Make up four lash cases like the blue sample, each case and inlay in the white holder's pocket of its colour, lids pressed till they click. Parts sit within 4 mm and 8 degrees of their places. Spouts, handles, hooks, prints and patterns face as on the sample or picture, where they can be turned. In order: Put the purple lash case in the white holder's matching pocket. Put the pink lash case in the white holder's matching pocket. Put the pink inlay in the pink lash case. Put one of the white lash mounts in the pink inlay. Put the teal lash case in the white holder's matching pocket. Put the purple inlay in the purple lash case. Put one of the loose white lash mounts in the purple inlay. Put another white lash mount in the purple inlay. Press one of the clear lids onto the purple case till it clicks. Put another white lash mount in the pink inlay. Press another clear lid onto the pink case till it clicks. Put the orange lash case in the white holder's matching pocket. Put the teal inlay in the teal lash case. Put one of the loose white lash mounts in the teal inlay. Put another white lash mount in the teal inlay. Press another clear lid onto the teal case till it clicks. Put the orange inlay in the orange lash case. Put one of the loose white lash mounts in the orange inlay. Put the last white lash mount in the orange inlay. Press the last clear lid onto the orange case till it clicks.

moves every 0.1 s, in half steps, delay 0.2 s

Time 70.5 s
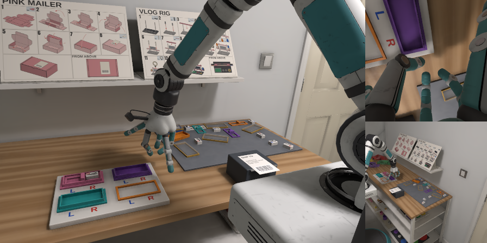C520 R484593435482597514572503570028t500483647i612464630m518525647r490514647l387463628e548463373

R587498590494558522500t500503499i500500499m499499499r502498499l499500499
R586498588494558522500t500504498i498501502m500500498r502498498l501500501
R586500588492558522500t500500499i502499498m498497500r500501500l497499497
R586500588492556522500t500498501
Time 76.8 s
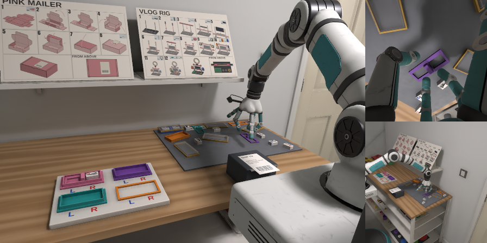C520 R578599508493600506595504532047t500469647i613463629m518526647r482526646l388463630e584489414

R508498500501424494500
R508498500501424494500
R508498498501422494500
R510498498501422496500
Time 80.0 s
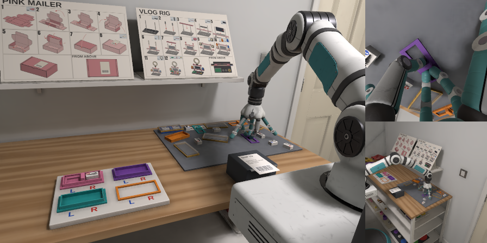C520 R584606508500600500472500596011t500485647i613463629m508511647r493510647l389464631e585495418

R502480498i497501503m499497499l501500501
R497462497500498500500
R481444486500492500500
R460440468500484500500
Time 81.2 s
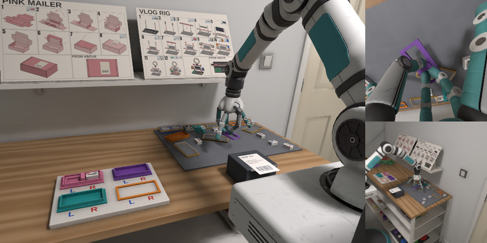C520 R550593483498600502431497573011t500486647i606466635m507511647r492510647l393465635e572474401

R397498422502458502500
R400498423502458502500
R400498423502458502500
R400498423502460502500
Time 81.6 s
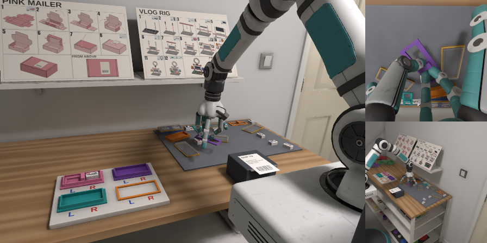C520 R527593467497600504412495548011t500486647i602467638m507510647r492510647l393466635e563468392

R399498422504460501500
R398498424504458501500
R399498422502458502500
R400498423502460502500
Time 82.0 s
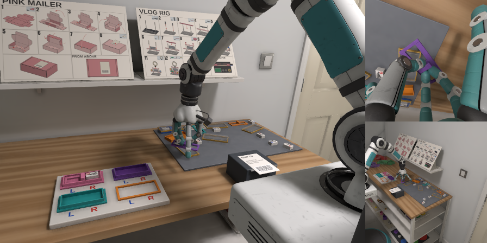C520 R505593450495600506402494519011t500486647i602467638m507510647r492510647l393466635e555466384

R400498423504460501500
R400498423504458501500
R402502425504460501500
R410506432504464501500
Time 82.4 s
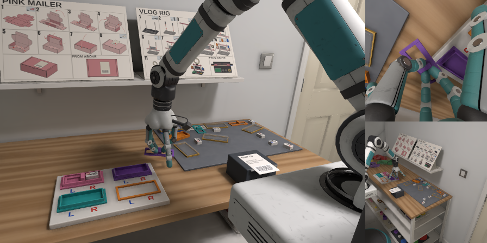C520 R482593434494600507401495488011t500486647i602467638m507510647r492510647l393466635e546466377

R434514449502472502500
R458520468500482502500
R483514485500492500500
R497504495
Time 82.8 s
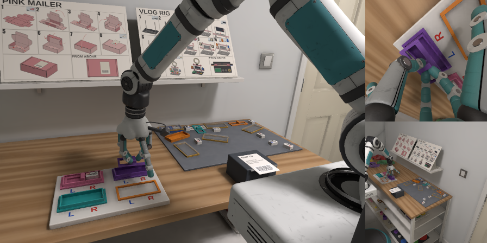C520 R465596422492599508407495465011t500486647i602467638m507510647r492510647l393466635e537469372

R504498499500500502500
hold
hold
hold
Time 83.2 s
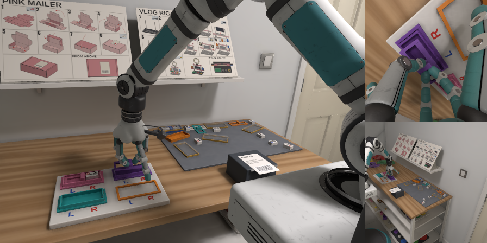C520 R463597420492599508407495463011t500486647i602467638m507510647r492510647l393466635e535471372

hold
R504498499
R506496501
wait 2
R502498498
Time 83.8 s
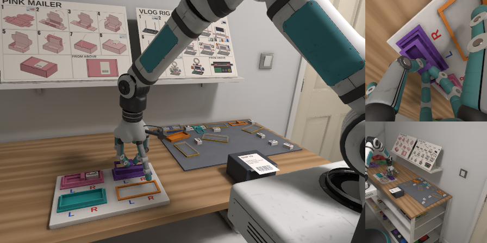C520 R464597421492599508407495463011t500486647i602467638m507510647r492510647l393466635e536471372

hold
R502502500
R500510500500498500500
R500514500
R500512500500498500500
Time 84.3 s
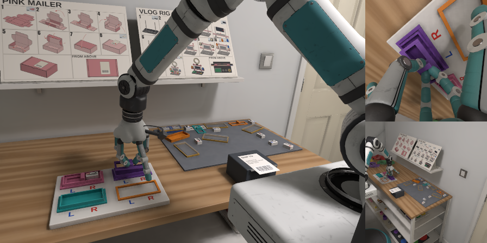C520 R464597421492599508407495463011t500486647i602467638m507510647r492510647l393466635e535471372

R504506501
R511502502
R510500500502500498500
R504500499502500491500
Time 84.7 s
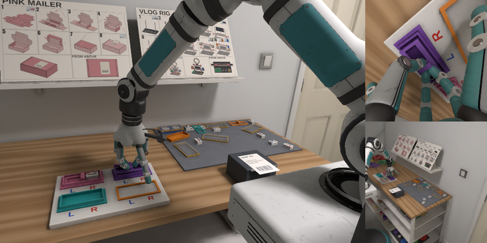C520 R463600421492599508408495461011t500486647i602467638m507510647r492510647l393466635e534472373

R501502496502500491500
R504502491
R504500491498500498500
R503502497489500496500
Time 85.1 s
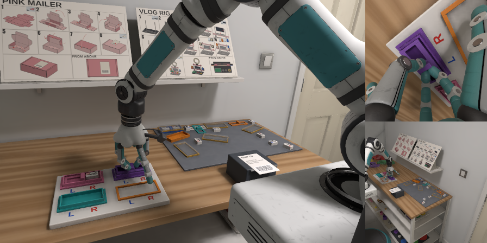C520 R464601421496600509408500461011t500486647i602467638m507510647r492510647l393466635e533473373

R500506502486500493500
R499508504487500495500
R499504504491500498500
hold
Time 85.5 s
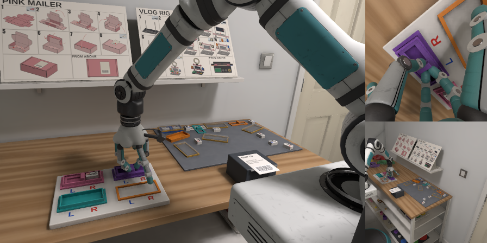C520 R465602420499600503408500461011t500486647i602467638m507510647r492510647l393466635e532475374

hold
hold
hold
R502500500t500502499m500498499r500499499
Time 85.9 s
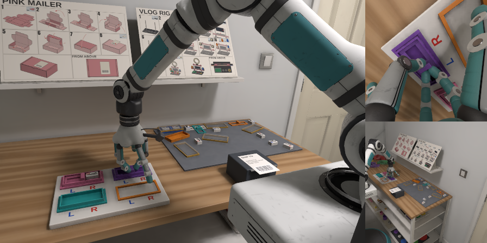C520 R464603421500600499408500461011t500486647i602467638m507510647r492510647l393466635e531477376

Rt500499500m500499500r500499500
Rm500501500r500501500
Rm501501500r499501500
Rt500499500
Rm501501500r499501500
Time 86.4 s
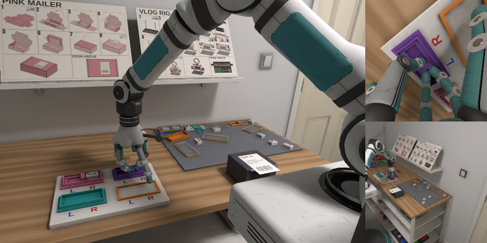C520 R464603421500600499408500461012t500484647i602467638m508511647r492511647l393466635e531477376

Rt500495500i501500500m503504500r497504500
Ri506498496m504505500r496506500l497499497
Rt500496499i508498494l495498496
Ri505498495r498503500l495498495
R502496500t500503500i506498494m499498500r502498500l496498496
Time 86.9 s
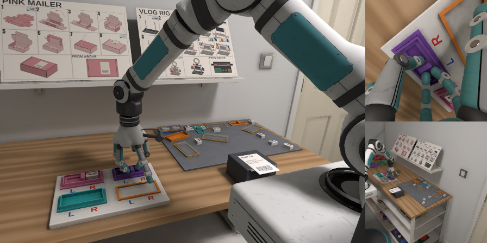C520 R464603421500600499408500461022t500480647i606466636m511515647r489515647l393465634e531477376

R502480500t500504499i504499496m498498499r502498499l498499498
R505464503500498500500i499501501m498497498r502497498l500500499
R519454521502488500500t500503499i496502504m498497499r502497499l501501501
R536454545504476501500t500499500i502499499m501500500r500501500l497499497
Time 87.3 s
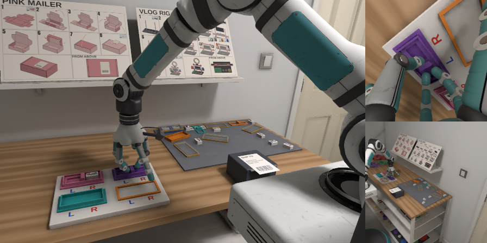C520 R464601421500600499408500461020t500482646i611464630m510515646r489515646l390464632e531477376

R555468574506462501500t500501499i500499500m500499500r501499500l497499497
R567484592508450500500t500502500i497501502m499499500l498499499
R573496599510446500500i495502504l501500500
R573498599512446499500t500501500i495502504l501500501
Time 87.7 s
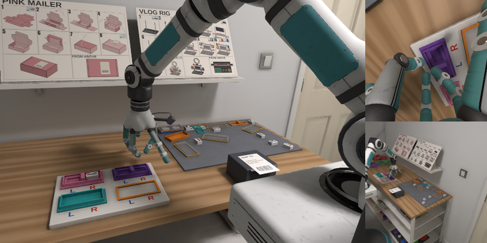C520 R473593433500600502418501442018t500483645i610464631m510513646r490514646l391465633e537473377

R573498599512446497500t500498501i506498495m501501501r499501501l495499496
R573496599512446497500t500498501
R573498601513446495500
R573498601513444493500
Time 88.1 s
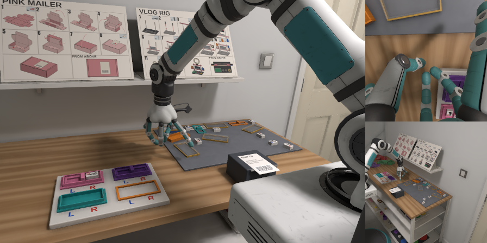C520 R488593455498600510448507415016t500484646i609465633m509513646r490513646l389464631e544473385

R573498599513444493500
R573500599513446493500
R570504595513450493500
R564512586513454493500
